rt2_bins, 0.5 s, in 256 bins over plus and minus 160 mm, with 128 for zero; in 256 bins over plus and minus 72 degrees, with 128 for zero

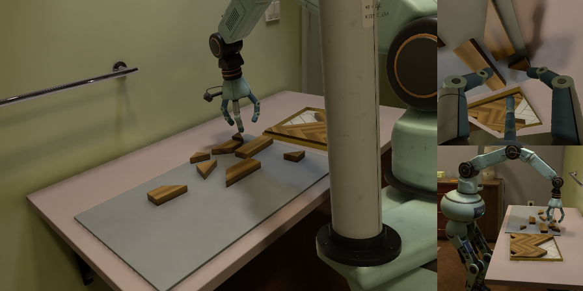R 618 8 79, -1 -13 -99, 85 -52 6, 66, tips 0 -41 146, 35 20 146, -35 21 146. Base. Camera -357 463 478, 86 -32 -40, -39 -92 -9

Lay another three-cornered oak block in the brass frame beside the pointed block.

0 107 223 116 137 128 164 136 128 128 128 128 128 128 128 128 128 128 128 128
